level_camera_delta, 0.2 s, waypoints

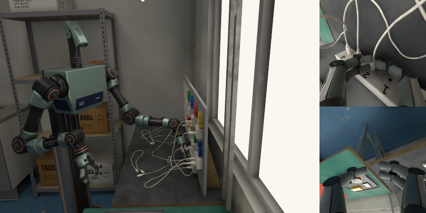R -343 647 999, 34 93 -16, 43 0 90, 22, tips 0 -20 130, 12 19 130, -12 19 131. L 140 692 1257, 26 78 -57, 1 58 81, 4, tips 0 12 131, 12 -8 130, -12 -11 132. Base. Camera 740, -1 27 96, 100 3 0

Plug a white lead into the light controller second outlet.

R500500500500500500501t500500500i500500500m500500500 L500500500500500500508t500507498i500490500m500493498 B500500500
